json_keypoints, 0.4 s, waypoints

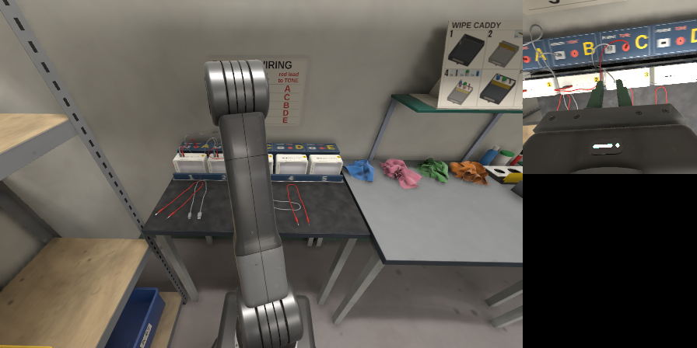R 698 117 248, 32 1 -95, 1 -100 0, 23. Base. Head 3 38. Camera -82 5 623, 79 4 -62, 5 -100 0
{"arm": {"points": [659.4, 115.6, 361.7, 697.5, 138.0, 248.1, 697.9, 95.0, 247.9]}, "base": [0.0, 0.0, 0.000], "head": [0.052, 0.662]}

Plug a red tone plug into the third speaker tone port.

{"arm": {"points": [637.2, 194.7, 367.4, 628.0, 218.0, 248.1, 622.5, 175.4, 247.9]}, "base": [0.0, 0.1, 0.000]}
